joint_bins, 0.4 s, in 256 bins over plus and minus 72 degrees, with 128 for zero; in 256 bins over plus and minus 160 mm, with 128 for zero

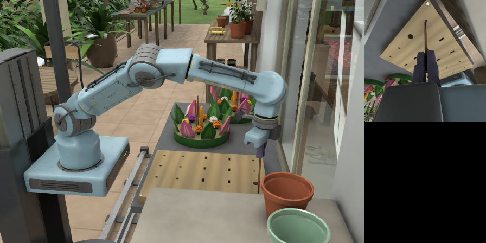R joints 29 52 34 59 -53 92 3, 684 -157 149, -4 2 -100, -50 -86 0, 4. Torso joints 485. Base. Camera 576 -1049 629, -12 91 -40, 99 13 -1

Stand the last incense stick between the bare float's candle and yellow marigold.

128 122 129 138 131 124 135 5 128 128 128 128
